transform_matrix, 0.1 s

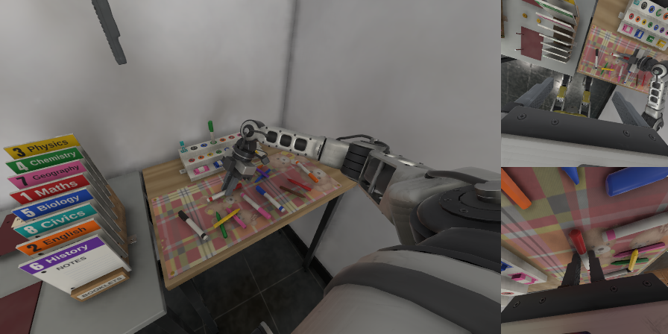R 491 -228 17, 1 50 -87, -100 2 0, 16. L 433 -11 420, 0 0 -100, 0 -100 0, 110. Base. Head -36 40. Camera 109 -50 460, 62 -45 -64, -58 -81 0
right matrix: -0.018 -1.000 0.012 0.491 -0.867 0.022 0.497 -0.228 -0.498 -0.002 -0.867 0.017; gripper: 0.016
left matrix: 1.000 0.000 0.000 0.433 0.000 -1.000 0.000 -0.011 0.000 0.000 -1.000 0.420; gripper: 0.110
base: 0.000 0.000 0.000
head: -0.621 0.698

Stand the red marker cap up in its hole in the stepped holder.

right matrix: -0.018 -1.000 0.013 0.491 -0.867 0.022 0.497 -0.228 -0.497 -0.002 -0.868 0.017; gripper: 0.011
head: -0.622 0.696
